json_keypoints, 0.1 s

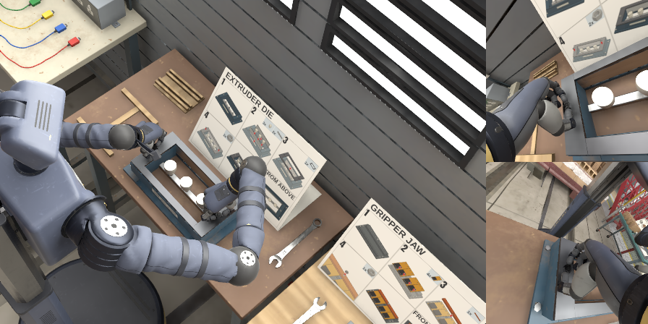R 423 -197 920, 0 0 -100, -94 33 0, 10, tips 18 28 106, 18 62 108, 7 43 74, -10 40 66, -22 39 59. L 425 102 920, 1 0 -100, -97 -24 0, 7, tips 18 -31 107, 18 -62 108, 7 -43 74, -10 -40 66, -21 -39 59. Base. Camera -144 -776 2677, 37 33 -87, 74 -67 6
{"right": {"points": [422.9, -197.7, 1039.5, 436.9, -202.3, 919.5, 408.6, -192.3, 919.5], "thumb": [17.6, 27.7, 106.4], "index": [18.4, 62.3, 107.6], "middle": [6.6, 43.1, 73.6], "ring": [-9.8, 40.3, 65.8], "little": [-21.7, 39.0, 59.0]}, "left": {"points": [424.2, 102.0, 1040.2, 411.8, 98.5, 920.2, 437.7, 104.8, 920.3], "thumb": [18.0, -31.0, 106.8], "index": [18.3, -61.9, 108.0], "middle": [6.5, -43.5, 74.1], "ring": [-9.6, -40.4, 65.7], "little": [-21.4, -39.1, 59.3]}, "base": [0.0, 0.0, 0.000]}

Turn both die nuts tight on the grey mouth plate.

{"right": {"points": [423.3, -197.3, 1039.4, 436.0, -202.7, 919.4, 410.2, -191.9, 919.4], "thumb": [17.6, 28.7, 106.4], "index": [18.0, 59.4, 107.6], "middle": [6.6, 43.2, 73.8], "ring": [-9.8, 40.4, 66.1], "little": [-21.5, 39.0, 59.4]}, "left": {"points": [424.7, 101.3, 1040.3, 412.7, 99.1, 920.3, 436.0, 103.1, 920.3], "thumb": [17.9, -32.3, 106.7], "index": [18.5, -58.7, 107.9], "middle": [6.5, -43.5, 74.3], "ring": [-9.7, -40.4, 65.2], "little": [-20.9, -38.6, 59.6]}, "base": [-0.1, 0.0, 0.000]}
